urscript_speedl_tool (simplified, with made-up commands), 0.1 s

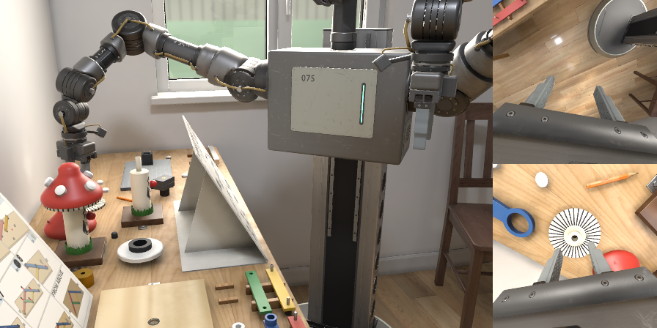R -489 439 1252, 0 100 0, 88 0 -48, 46. L 320 204 808, 0 100 0, 46 0 89, 72. Camera 518, 0 30 95, 100 1 0

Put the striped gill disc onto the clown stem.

right: speedl(in_tool([0.005, 0.002, 0.041, 0.00, 0.00, 0.00]), a=5)
right: rq_move(149)
left: speedl(in_tool([0.000, 0.000, 0.000, 0.00, 0.00, 0.00]), a=5)
left: rq_move(88)
